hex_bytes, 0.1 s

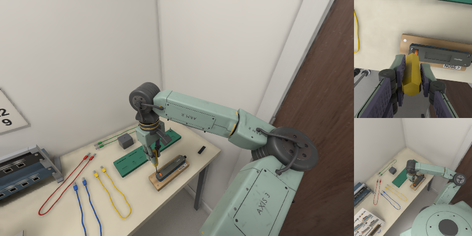R -87 403 333, 0 100 1, 64 0 77, 20. Base. Camera 566, 0 57 82, 100 0 0

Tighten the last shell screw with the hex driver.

800800800800800800FFF800800800
